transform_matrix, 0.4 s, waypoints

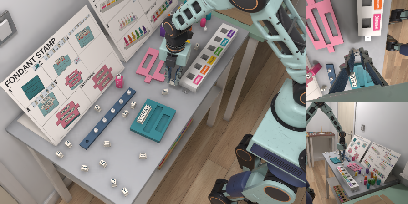R 454 19 86, 0 0 -100, -97 -22 0, 18. Base. Camera 75 722 1156, 30 -45 -84, -83 -55 0
matrix: 0.225 -0.974 0.003 0.454 -0.974 -0.225 -0.003 0.019 0.004 -0.003 -1.000 0.086; gripper: 0.018
base: 0.000 0.000 0.000

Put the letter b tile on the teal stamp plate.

matrix: 0.144 -0.990 0.003 0.447 -0.990 -0.144 0.007 0.112 -0.006 -0.004 -1.000 0.081; gripper: 0.012
